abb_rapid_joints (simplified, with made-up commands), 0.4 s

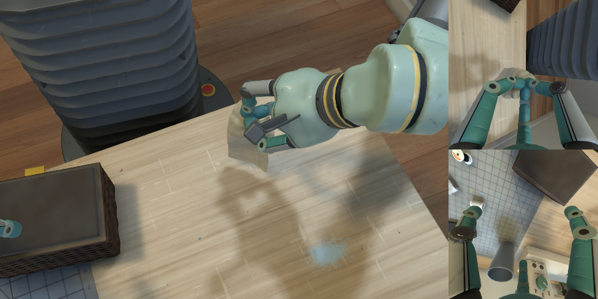R joints 98 23 -83 71 138 -126 3, 593 -145 229, 0 0 -100, 0 100 0, 142, tips 0 -82 147, 71 41 147, -71 41 147. L joints 80 50 -78 96 -94 114 -124, 411 195 159, -45 -46 -77, -53 -55 64, 0, tips 0 9 144, 7 0 142, -7 -1 142. Torso joints 291. Camera 705 99 691, -43 8 -90, 22 97 -2
T_ROB_R: MoveAbsJ [97.5,22.7,-83.4,70.8,137.8,-126.2,3.2], v10, fine, tool0;
T_ROB_R: g_MoveTo 142.1;
T_ROB_R: Set_thumb [0.0,-81.8,146.7];
T_ROB_R: Set_index [70.7,40.8,146.7];
T_ROB_R: Set_middle [-70.7,40.8,146.8];
T_ROB_L: MoveAbsJ [79.7,50.1,-77.9,96.0,-93.7,113.6,-123.6], v10, fine, tool0;
T_ROB_L: g_MoveTo 0.0;
T_ROB_L: Set_thumb [0.0,9.5,144.1];
T_ROB_L: Set_index [7.1,-0.4,141.9];
T_ROB_L: Set_middle [-6.9,-0.9,142.1];
Set_torso [290.9];

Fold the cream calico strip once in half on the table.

T_ROB_L: g_MoveTo 10.5;
T_ROB_L: Set_thumb [0.0,-7.4,133.5];
T_ROB_L: Set_index [-13.3,7.2,127.5];
T_ROB_L: Set_middle [13.9,8.1,127.9];
